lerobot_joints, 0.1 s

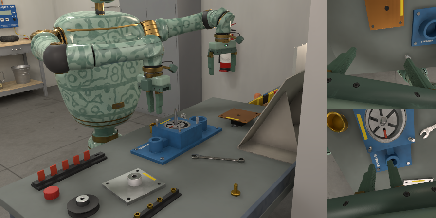R joints 95 18 -88 94 -128 110 -61, 473 -40 144, 1 0 -100, 98 18 1, 26. L joints 124 71 -110 113 136 -112 68, 420 362 212, 0 0 -100, -17 -99 0, 103. Torso joints 331. Base. Camera 1332 -673 491, -75 58 -31, 62 78 -4
{"right_j1.pos": 94.7, "right_j2.pos": 18.4, "right_j3.pos": -88.3, "right_j4.pos": 93.8, "right_j5.pos": -128.5, "right_j6.pos": 110.5, "right_j7.pos": -60.6, "right_grip.pos": 23, "left_j1.pos": 123.5, "left_j2.pos": 71.1, "left_j3.pos": -109.9, "left_j4.pos": 113.3, "left_j5.pos": 136.1, "left_j6.pos": -111.8, "left_j7.pos": 67.7, "left_grip.pos": 94, "t1.pos": 331.1, "forward.pos": 0.0, "left.pos": 0.0, "turn_left.pos": 0.0}

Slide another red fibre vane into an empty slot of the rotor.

{"right_j1.pos": 93.7, "right_j2.pos": 27.8, "right_j3.pos": -89.2, "right_j4.pos": 102.3, "right_j5.pos": -128.5, "right_j6.pos": 109.1, "right_j7.pos": -60.8, "right_grip.pos": 23, "left_j1.pos": 123.5, "left_j2.pos": 71.1, "left_j3.pos": -109.9, "left_j4.pos": 113.4, "left_j5.pos": 136.0, "left_j6.pos": -111.8, "left_j7.pos": 67.8, "left_grip.pos": 94, "t1.pos": 331.1, "forward.pos": 0.0, "left.pos": 0.1, "turn_left.pos": 0.0}
